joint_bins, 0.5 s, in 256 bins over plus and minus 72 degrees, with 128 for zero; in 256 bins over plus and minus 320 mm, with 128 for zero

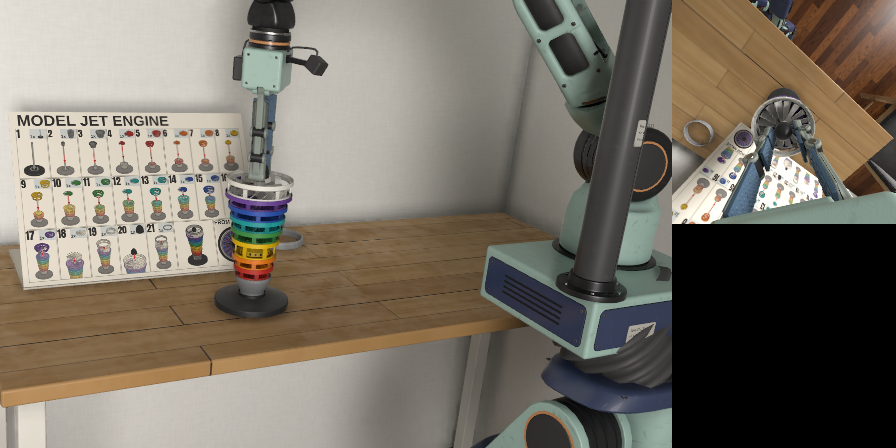R joints -76 33 -38 85 21 69 159, 378 412 1002, 0 0 -100, -82 57 0, 34. Torso joints 314. Base. Camera -768 911 1300, 83 -47 -30, -46 -88 10

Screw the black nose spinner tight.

129 127 130 128 126 128 119 68 128 128 128 128
